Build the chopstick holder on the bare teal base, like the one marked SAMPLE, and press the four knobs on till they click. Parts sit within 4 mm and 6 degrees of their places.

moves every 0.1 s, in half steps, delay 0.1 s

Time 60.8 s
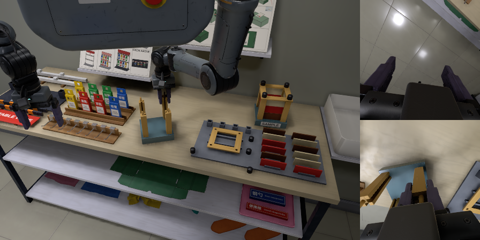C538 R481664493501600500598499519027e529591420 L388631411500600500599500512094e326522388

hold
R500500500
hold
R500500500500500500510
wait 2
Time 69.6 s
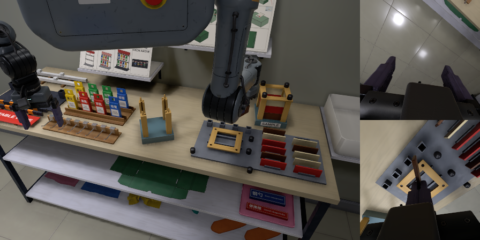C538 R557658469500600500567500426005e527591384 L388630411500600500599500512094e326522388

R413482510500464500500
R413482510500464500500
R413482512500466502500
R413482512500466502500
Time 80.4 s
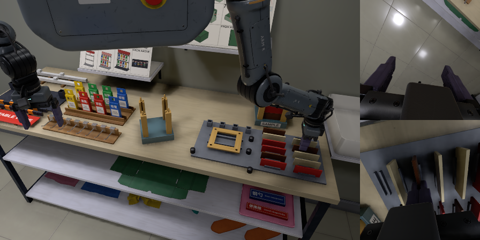C538 R625686441500600500471500404005e555590402 L388630411500600500599500512094e326522388

R500472500e495500486
R496444501500498500500
R474428504500490500500
R448426510500482500500
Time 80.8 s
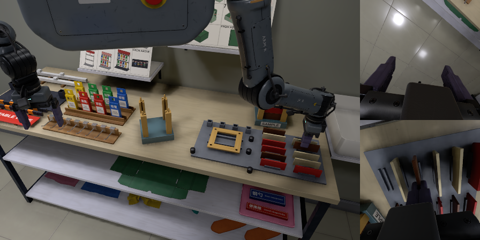C538 R624678441500600500473500404005e550591399 L389630411500600500599500512094e326522388

R421446514500474502500
R403468518500466502500
R394478520500462502500
R392480519500462502500
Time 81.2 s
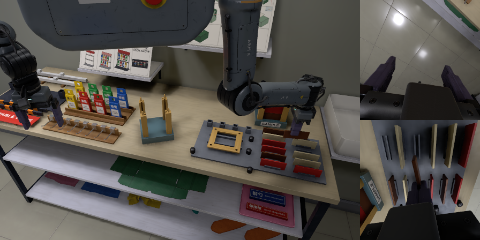C538 R603666445500600500498500400005e533593394 L388630411500600500599500512094e326522388

R394480520500462500500
R396480520500464500500
R394480520500464502500
R394480522501462502500e474490461
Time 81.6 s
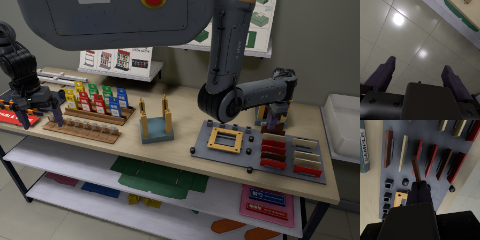C538 R583662449501600500522499403005e522591385 L388630411500600500599500512094e326522388

R396480520501462502500e491492461
R399480519500464502500e498492465
R396480520500464502500e503492470
R394480522500462502500e511494472
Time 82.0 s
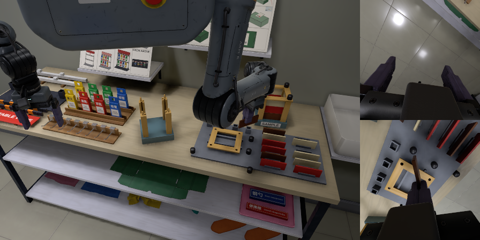C538 R560658453500600500549500413005e522588376 L388630411500600500599500512094e326522388

R396480520500462500500e515496479
R396480520500464500500e519500490
R396480520500464502500
R396480520500462502500
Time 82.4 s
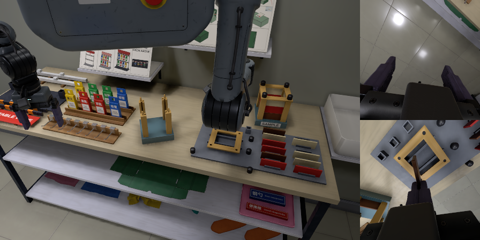C538 R536653458501600500572499430005e527588373 L388630411500600500599500512094e326522388

R396478520500462500500
R396478520500464500500
R396480520500464502500
R396480520500464502500
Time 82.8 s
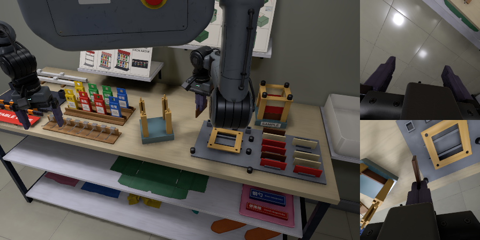C538 R510648463500600500590500457005e529590379 L388630411500600500599500512094e326522388

R396480520500464502500
R396480520500462500500e467506552
R394478520500462500500
R394478520500464502500
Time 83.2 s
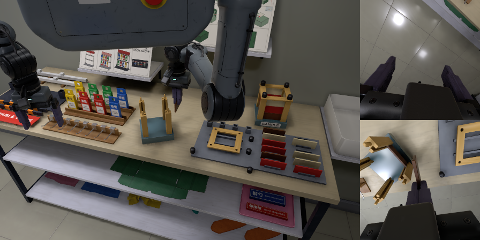C538 R490644467501600500598499481005e523592391 L388630411500600500599500512094e326522388

R396478520500464502500
R396480520500464500500
R403492518500466500500
R416506515500470502500e486496556
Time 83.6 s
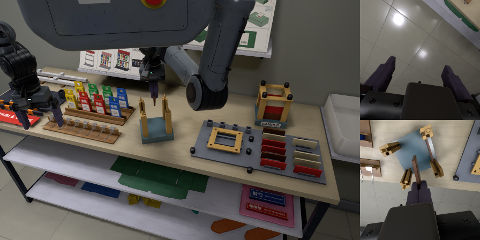C538 R467639471501600500600499508005e514591404 L388630411500600500599500512094e326522388

R451526509500482502500e512500542
R485540503
R502528500
R504510501
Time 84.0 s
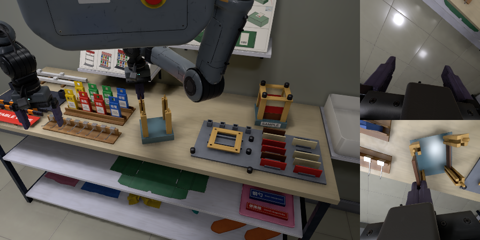C538 R458645473500600499598500520005e517591410 L388630411500600500599500512094e326522388

hold
hold
R500518498
R500534498502500499500
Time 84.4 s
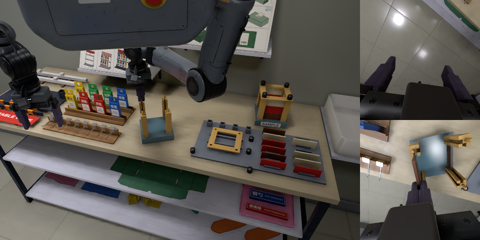C538 R458647473500600499598500519005e518591411 L388630411500600500599500512094e326522388

R500534498
R500524500
R500512500500500502500
R500504500
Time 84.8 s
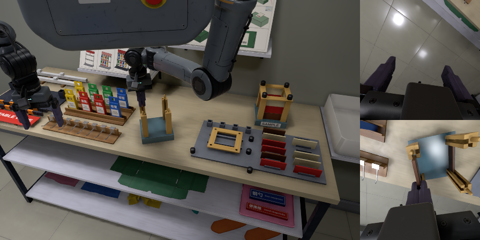C538 R458653472500600501598500519005e522591414 L388630411500600500599500512094e326522388

hold
hold
R498522500
R498548500
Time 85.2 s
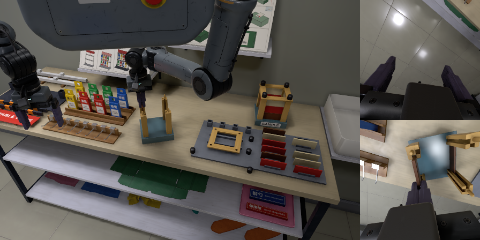C538 R458653472500600501598500519005e523591415 L388630411500600500599500512094e326522388

R502568500
R500578500
R500578500
R500570500
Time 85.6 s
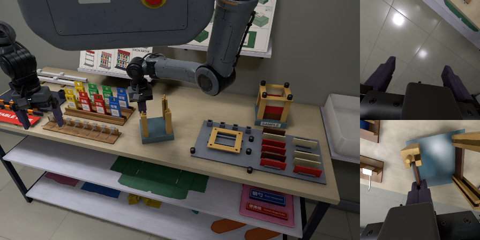C538 R458669472500600500598500519005e526590422 L388630411500600500599500512094e326522388

R502554500
R502538500
R500520500
hold
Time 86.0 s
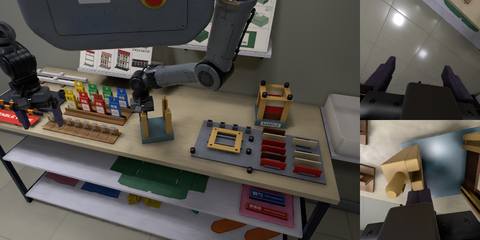C538 R458680472500600500598500519005e525589426 L388630411500600500599500512094e326522388

hold
R500500500500500500512
hold
hold
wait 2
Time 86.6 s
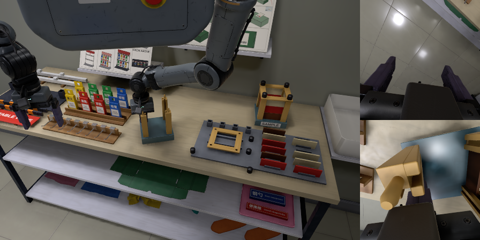C538 R458680472500600500598500520009e525589426 L388630411500600500599500512094e326522388

hold
hold
hold
R498470500500500500503
R498438500
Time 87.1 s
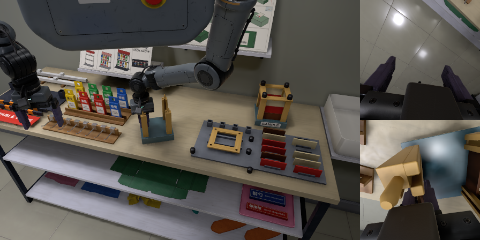C538 R458677472500600500598500520020e525589425 L388630411500600500599500512094e326522388

R500414498
R500400498
R500392500
R506394501500502500500
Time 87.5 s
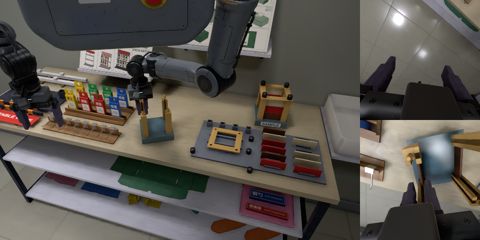C538 R458656472500600500598500520020e523591415 L388630411500600500599500512094e326522388

R533418500500514500500
R563448497499526498500e489504444
R583484497499532498500e512504451
R587512498500536500500e533504459
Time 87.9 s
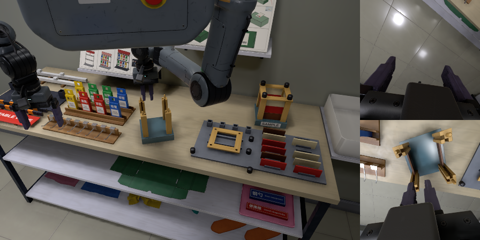C538 R470644472500600500600500503020e521592403 L388630411500600500599500512094e326522388

R591524497500538500500
R591524497500538498500
R589522499500538498500
R589524499500536500500
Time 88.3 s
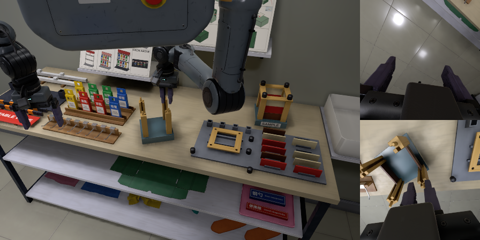C538 R490649472500600501597500474020e530593395 L388630411500600500599500512094e326522388

R591524497500536500500
R589524497500538500500
R589524499500538500500
R589522499500536500500
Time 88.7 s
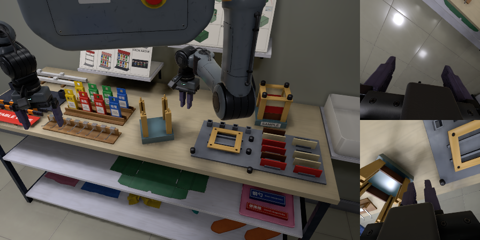C538 R512655471500600500583500445020e534592387 L388630411500600500599500512094e326522388

R589522497500536500500
R589524499500538500500
R589524499500538498500
R591522499500536498500
